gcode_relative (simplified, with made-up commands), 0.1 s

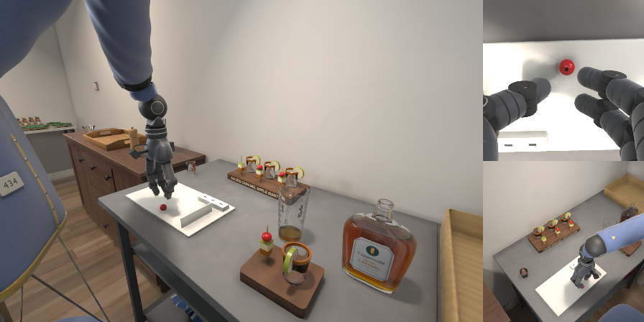R 504 -7 81, 1 1 -100, -45 89 0, 25, tips 0 -25 177, 15 23 178, -15 23 178. Base. Camera 529 -701 401, 31 90 -32, 95 -32 1

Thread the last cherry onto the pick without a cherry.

G91 G1 X-0.7 Y-0.4 Z-0.4 A0.0 B0.0 C0.0 S25.0
